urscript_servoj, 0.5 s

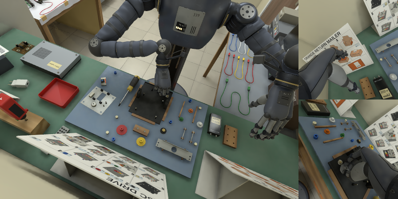R joints 56 31 -80 136 28 -93 71, 373 -22 44, -1 1 -100, 92 39 -1, 6, tips 16 36 124, 23 57 125, 6 56 125, -10 42 58, -21 41 53. L joints 61 52 -29 113 58 -103 37, 535 294 250, 0 0 -100, -100 0 0, 96, tips 15 12 123, 21 -106 124, 4 -106 125, -13 -107 122, -28 -104 102. Torso joints 653. Camera 869 -32 708, -54 -6 -84, -26 96 10
servoj([0.9698, 0.5435, -1.3945, 2.3769, 0.4856, -1.6259, 1.2360]) # right
rq_move(240) # right
set_thumb([0.016, 0.036, 0.124]) # right
set_index([0.023, 0.057, 0.125]) # right
set_middle([0.006, 0.056, 0.125]) # right
set_ring([-0.010, 0.042, 0.058]) # right
set_little([-0.021, 0.041, 0.053]) # right
servoj([1.0613, 0.9046, -0.5066, 1.9736, 1.0097, -1.7986, 0.6435]) # left
rq_move(0) # left
set_thumb([0.015, 0.012, 0.123]) # left
set_index([0.021, -0.106, 0.124]) # left
set_middle([0.004, -0.106, 0.125]) # left
set_ring([-0.013, -0.107, 0.122]) # left
set_little([-0.028, -0.104, 0.102]) # left
set_torso([0.653])

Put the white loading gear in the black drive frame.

servoj([0.9708, 0.5496, -1.4202, 2.3676, 0.4686, -1.6040, 1.2460]) # right
rq_move(255) # right
set_thumb([0.017, 0.040, 0.123]) # right
set_index([0.023, 0.055, 0.124]) # right
set_middle([0.006, 0.054, 0.125]) # right
servoj([1.0595, 0.9050, -0.5067, 1.9734, 1.0090, -1.7968, 0.6431]) # left
